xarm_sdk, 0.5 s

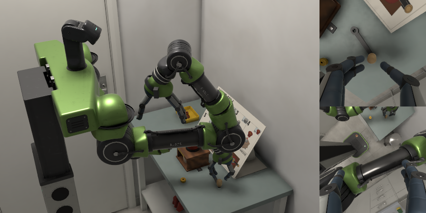R 245 -233 1384, 6 1 -100, 84 -54 4, 126, tips 0 -75 146, 12 74 147, -12 74 147. L 593 -63 851, -2 3 -100, 66 -75 -3, 35, tips 0 26 145, 12 -27 146, -12 -26 146. Base. Camera -143 -1225 2103, 30 79 -54, 92 -38 -4
right.set_servo_cartesian([245.3, -233.0, 1384.3, 177.8, -2.4, 57.3])
right.set_gripper_position(850)
right.move_thumb(0.0, -74.9, 145.6)
right.move_index(11.5, 73.6, 146.7)
right.move_middle(-11.5, 73.6, 146.7)
left.set_servo_cartesian([592.8, -63.3, 851.3, -178.1, -0.4, 40.9])
left.set_gripper_position(237)
left.move_thumb(0.0, 25.9, 145.3)
left.move_index(11.5, -26.7, 146.5)
left.move_middle(-11.5, -26.0, 146.2)
base.move(0.0, 0.0, 0.0)

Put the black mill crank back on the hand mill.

right.set_servo_cartesian([245.2, -232.8, 1384.3, 177.8, -2.4, 57.3])
left.set_servo_cartesian([592.6, -64.0, 846.9, -178.2, 0.2, 41.6])
left.set_gripper_position(234)
left.move_thumb(0.0, 26.1, 145.6)
left.move_index(11.5, -25.2, 146.6)
left.move_middle(-11.5, -25.4, 146.4)
base.move(0.0, 0.1, 0.0)
